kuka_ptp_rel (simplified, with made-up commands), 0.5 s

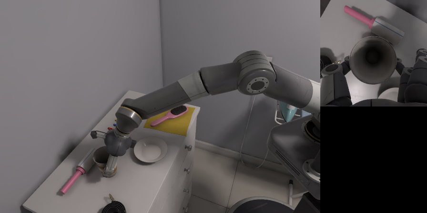R joints -78 55 -12 64 5 42 70, 324 780 65, 14 42 -90, 95 -32 0, 71, tips 0 -50 175, 30 118 163, 0 44 178, -30 117 163. Torso joints 836. Camera -317 764 829, 73 -25 -63, -35 -94 -4

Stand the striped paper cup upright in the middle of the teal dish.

PTP_REL {A1 0.18, A2 -9.18, A3 -0.58, A4 9.39, A5 -0.35, A6 -0.28, A7 -0.98}
GRIP(55.7)
SET_index({index_x 0.0, index_y -3.2, index_z 2.2})
SET_ring({ring_x 0.0, ring_y -1.3, ring_z 0.4})
